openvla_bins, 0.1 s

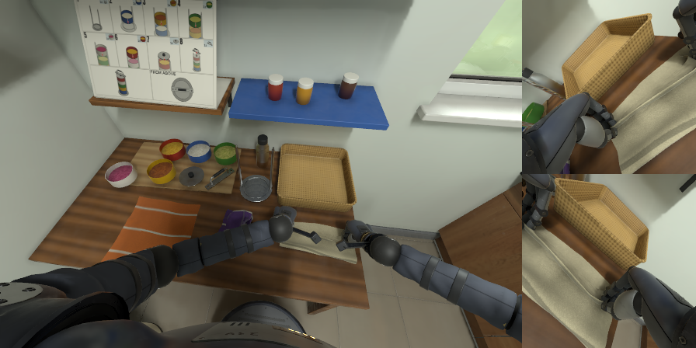R 310 238 741, 0 63 78, 5 -78 63, 0, tips 14 38 125, 21 51 126, 4 51 125, -13 52 122, -28 54 109. L 99 199 770, 0 63 78, -33 74 -59, 0, tips 15 -37 125, 21 -52 125, 4 -53 125, -13 -52 121, -28 -54 110. Base. Head 8 52. Camera 750, 0 -62 -79

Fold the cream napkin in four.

128 128 128 128 128 128 21 128 128 128 128 129 127 128 128 128 128 128 128 128 130 128 128 128 128 128 128 128 15 128 128 128 128 128 128 128 128 128 128 128 128 128 127 128 128 128 128 128 128
